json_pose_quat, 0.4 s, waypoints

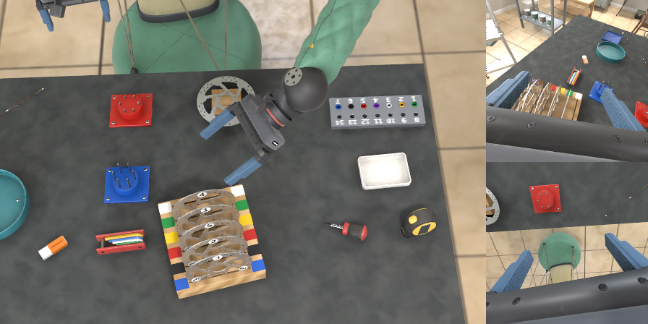R 598 -233 1083, 0 0 -100, 0 -100 0, 110. L 981 5 1081, 26 -84 -47, -97 -24 -10, 110. Camera 1709 -45 2391, -47 6 -88, 18 98 -3
{"right": {"position": [0.598, -0.233, 1.083], "rotation": [0.000, 1.000, 0.000, -0.001], "gripper": 0.110}, "left": {"position": [0.981, 0.005, 1.081], "rotation": [0.280, 0.659, -0.550, 0.430], "gripper": 0.110}}

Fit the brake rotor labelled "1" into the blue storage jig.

{"right": {"rotation": [0.000, 1.000, 0.000, 0.000]}, "left": {"position": [0.960, 0.068, 1.023], "rotation": [0.230, 0.683, -0.646, 0.252]}}
